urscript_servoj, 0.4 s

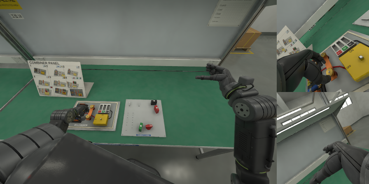R joints 22 24 -10 130 32 -60 85, 539 -108 1281, 42 87 -26, 91 -41 9, 81, tips 13 -10 103, 18 89 104, 3 90 105, -11 90 102, -24 88 86. L joints -36 17 39 120 33 -60 3, 280 474 933, 1 0 -100, -91 -42 -1, 36, tips 13 -16 105, 20 -64 105, 5 -64 105, -9 -33 55, -18 -33 50. Torso joints 883. Base. Camera 124 29 1549, 59 23 -77, 37 -93 0
servoj([0.3924, 0.4210, -0.1792, 2.2619, 0.5538, -1.0477, 1.4750]) # right
rq_move(0) # right
set_thumb([0.013, -0.010, 0.103]) # right
set_index([0.018, 0.089, 0.104]) # right
set_middle([0.003, 0.090, 0.105]) # right
set_ring([-0.011, 0.090, 0.102]) # right
set_little([-0.024, 0.088, 0.086]) # right
servoj([-0.6277, 0.3021, 0.6829, 2.0940, 0.5673, -1.0387, 0.0521]) # left
rq_move(142) # left
set_thumb([0.013, -0.016, 0.105]) # left
set_index([0.020, -0.064, 0.105]) # left
set_middle([0.005, -0.064, 0.105]) # left
set_ring([-0.009, -0.033, 0.055]) # left
set_little([-0.018, -0.033, 0.050]) # left
set_torso([0.883])
set_base([0.000, 0.000, 0.0000])

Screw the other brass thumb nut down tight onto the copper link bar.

servoj([0.3924, 0.4211, -0.1792, 2.2612, 0.5544, -1.0468, 1.4746]) # right
servoj([-0.6183, 0.3007, 0.6726, 2.0776, 0.5562, -1.0369, 0.0547]) # left
rq_move(136) # left
set_thumb([0.013, -0.015, 0.105]) # left
set_index([0.020, -0.065, 0.105]) # left
set_middle([0.005, -0.064, 0.106]) # left
set_ring([-0.009, -0.033, 0.056]) # left
set_little([-0.018, -0.033, 0.049]) # left
set_base([0.000, 0.000, -0.0001])
